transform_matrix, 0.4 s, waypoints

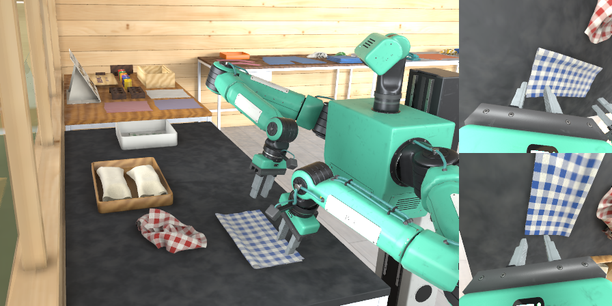R 391 -101 70, 26 -8 -96, 91 35 22, 36. L 438 186 69, 7 -37 -93, 9 -92 37, 36. Base. Camera 905 1087 649, -31 -89 -33, -95 32 2
right matrix: -0.317 0.911 0.263 0.391 0.934 0.349 -0.081 -0.101 -0.166 0.220 -0.961 0.070; gripper: 0.036
left matrix: 0.993 0.095 0.069 0.438 0.114 -0.923 -0.367 0.186 0.029 0.372 -0.928 0.069; gripper: 0.036
base: 0.000 0.000 0.000

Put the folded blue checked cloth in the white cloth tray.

right matrix: -0.734 0.638 0.234 0.381 0.652 0.758 -0.023 -0.074 -0.192 0.136 -0.972 0.075; gripper: 0.038
left matrix: 0.995 0.090 -0.030 0.488 0.081 -0.967 -0.241 0.154 -0.051 0.238 -0.970 0.075; gripper: 0.039
